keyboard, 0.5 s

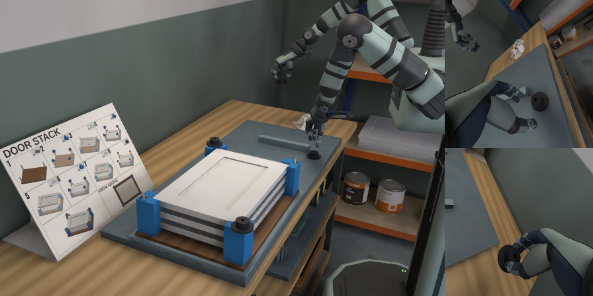R 266 496 1864, -1 100 1, -100 -1 7, 25, tips 12 21 104, 20 58 105, 5 60 105, -8 36 47. L 347 617 1478, 0 100 -1, 14 -1 -99, 46, tips 13 -10 105, 20 -69 106, 5 -68 105, -8 -34 55. Base. Camera 716, 1 41 91, 100 -3 0

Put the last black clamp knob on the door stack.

R> x15 L> d9 f13 w17 e3
